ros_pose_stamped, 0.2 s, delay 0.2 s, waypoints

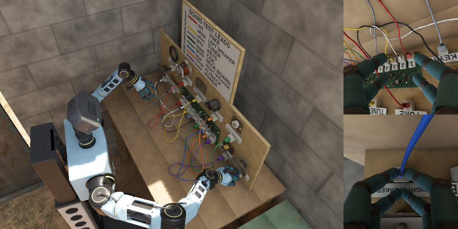R 683 -191 80, 82 15 -55, -17 98 1, 6, tips 19 -10 130, 19 12 131, -19 5 130, -19 -4 130. L 423 398 175, 59 -19 -78, 31 95 0, 39, tips 19 28 131, 19 -28 131, -19 -28 131, -19 28 131. Base. Camera 170 -757 1318, 21 63 -75, 95 -31 0
right_pose: {position: {x: 0.6826, y: -0.1913, z: 0.0796}, orientation: {x: -0.075, y: 0.877, z: 0.044, w: 0.473}}
right_gripper: {position: 0.0057}
right_thumb: {thumb_x: 0.0192, thumb_y: -0.0096, thumb_z: 0.1296}
right_index: {index_x: 0.0186, index_y: 0.0123, index_z: 0.1310}
right_middle: {middle_x: -0.0186, middle_y: 0.0053, middle_z: 0.1299}
right_ring: {ring_x: -0.0186, ring_y: -0.0040, ring_z: 0.1297}
left_pose: {position: {x: 0.4232, y: 0.3980, z: 0.1751}, orientation: {x: 0.148, y: 0.932, z: -0.052, w: 0.327}}
left_gripper: {position: 0.0392}
left_thumb: {thumb_x: 0.0186, thumb_y: 0.0276, thumb_z: 0.1313}
left_index: {index_x: 0.0186, index_y: -0.0277, index_z: 0.1310}
left_middle: {middle_x: -0.0186, middle_y: -0.0279, middle_z: 0.1308}
left_ring: {ring_x: -0.0186, ring_y: 0.0278, ring_z: 0.1310}
base: {forward: 0.0000, left: 0.0000, turn_left: 0.000}

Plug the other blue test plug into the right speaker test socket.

right_pose: {position: {x: 0.6917, y: -0.1903, z: 0.0798}, orientation: {x: -0.074, y: 0.875, z: 0.042, w: 0.476}}
right_gripper: {position: 0.0000}
right_thumb: {thumb_x: 0.0188, thumb_y: 0.0153, thumb_z: 0.1147}
right_index: {index_x: 0.0186, index_y: -0.0274, index_z: 0.1016}
right_middle: {middle_x: -0.0186, middle_y: -0.0298, middle_z: 0.1006}
right_ring: {ring_x: -0.0186, ring_y: 0.0310, ring_z: 0.1003}
left_pose: {position: {x: 0.4252, y: 0.3978, z: 0.1743}, orientation: {x: 0.147, y: 0.932, z: -0.053, w: 0.328}}
left_gripper: {position: 0.0394}
left_thumb: {thumb_x: 0.0186, thumb_y: 0.0281, thumb_z: 0.1312}
left_index: {index_x: 0.0186, index_y: -0.0276, index_z: 0.1311}
left_middle: {middle_x: -0.0186, middle_y: -0.0278, middle_z: 0.1307}
left_ring: {ring_x: -0.0186, ring_y: 0.0281, ring_z: 0.1311}
